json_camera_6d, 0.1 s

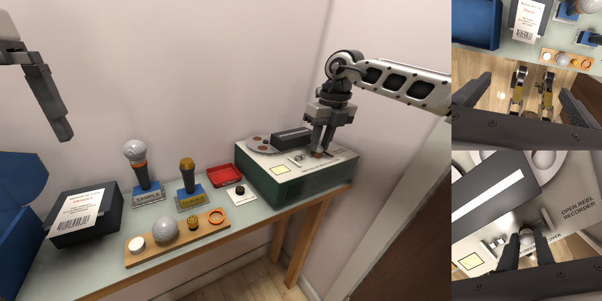R 268 -13 498, 0 86 51, 99 -7 12, 23. L -255 -13 192, 0 87 50, 92 -20 34, 110. Base. Camera 1134, 0 -87 -50
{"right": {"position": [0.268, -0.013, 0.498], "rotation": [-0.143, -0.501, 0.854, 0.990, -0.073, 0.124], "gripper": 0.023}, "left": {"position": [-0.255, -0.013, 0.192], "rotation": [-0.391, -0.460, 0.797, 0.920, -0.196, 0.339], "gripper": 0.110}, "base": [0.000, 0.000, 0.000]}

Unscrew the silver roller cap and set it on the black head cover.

{"right": {"position": [0.267, -0.013, 0.497], "rotation": [-0.179, -0.496, 0.850, 0.984, -0.091, 0.154], "gripper": 0.000}, "left": {"position": [-0.255, -0.013, 0.191], "rotation": [-0.391, -0.461, 0.797, 0.920, -0.196, 0.339], "gripper": 0.110}, "base": [0.000, 0.000, 0.000]}
